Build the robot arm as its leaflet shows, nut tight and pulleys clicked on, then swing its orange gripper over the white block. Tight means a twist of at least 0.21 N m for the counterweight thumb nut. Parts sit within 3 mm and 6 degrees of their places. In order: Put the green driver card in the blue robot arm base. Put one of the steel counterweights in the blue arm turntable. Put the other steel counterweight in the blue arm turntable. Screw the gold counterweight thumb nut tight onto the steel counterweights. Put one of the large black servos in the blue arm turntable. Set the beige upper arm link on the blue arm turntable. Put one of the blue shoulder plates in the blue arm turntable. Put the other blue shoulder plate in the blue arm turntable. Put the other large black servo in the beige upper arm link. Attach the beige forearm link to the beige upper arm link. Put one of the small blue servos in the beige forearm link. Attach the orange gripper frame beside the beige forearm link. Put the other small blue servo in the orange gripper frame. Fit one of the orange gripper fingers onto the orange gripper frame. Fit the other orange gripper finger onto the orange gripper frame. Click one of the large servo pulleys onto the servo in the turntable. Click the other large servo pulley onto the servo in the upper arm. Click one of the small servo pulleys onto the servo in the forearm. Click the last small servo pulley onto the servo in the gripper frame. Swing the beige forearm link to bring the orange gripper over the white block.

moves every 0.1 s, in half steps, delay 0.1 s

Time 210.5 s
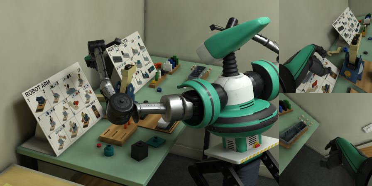C524 R627667761500600501539499592029t515517624i515577625m506544574r490540566l479539560e692653714 L456661678517596524542515411043t515482624i524424626m506424625r490460566l478461559e484658576

L487534613488526513500
L487542611488524515500
L489554608488522516500
L491562600489520519500
L490576589491518519500
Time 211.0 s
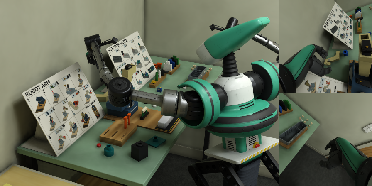C524 R627667761500600501539499592029t515517624i515577625m506544574r490540566l479539560e692653714 L453669706511599510521508402043t515482624i524424626m506424625r490460566l478461559e484656608

L489586579492516517500
L491596565494512513500
L493602554496510512500
L493606535498506512500e519534537
L495602524499506510500e515532522
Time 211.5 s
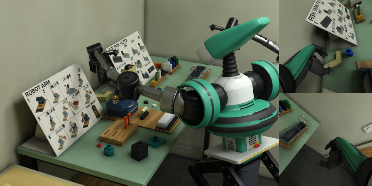C524 R627667761500600501539499592029t515517624i515577625m506544574r490540566l479539560e692653714 L450691725501600502507502400043t515482624i524424626m506424625r490460566l478461559e493660630

L495584509
L497566504499502504500
L498536500
hold
hold
